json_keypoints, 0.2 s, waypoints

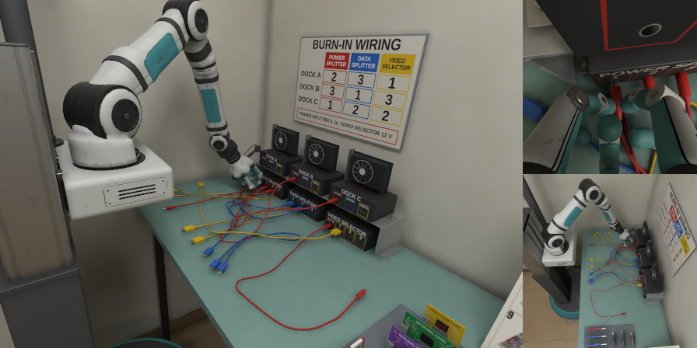R 609 220 819, 59 -7 -80, -72 -50 -48, 18, tips 0 -3 139, 18 7 140, 16 22 108, 12 -17 94, -26 -8 109. Base. Camera -43 -704 1305, 56 75 -36, 81 -58 6
{"arm": {"points": [538.4, 229.1, 915.0, 623.0, 229.8, 827.8, 595.8, 210.8, 809.5], "thumb": [0.0, -2.8, 139.4], "index": [17.6, 7.1, 140.1], "middle": [15.8, 22.2, 108.4], "ring": [12.0, -17.0, 93.5], "little": [-25.8, -8.3, 108.6]}, "base": [0.0, 0.0, 0.000]}

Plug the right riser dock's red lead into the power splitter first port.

{"arm": {"points": [538.5, 229.6, 911.9, 628.0, 230.6, 829.9, 602.6, 212.1, 810.2], "thumb": [0.0, 2.1, 135.4], "index": [1.0, -3.4, 133.8], "middle": [15.7, 22.1, 108.2], "ring": [12.0, -17.2, 93.5], "little": [-26.2, -8.8, 108.5]}}
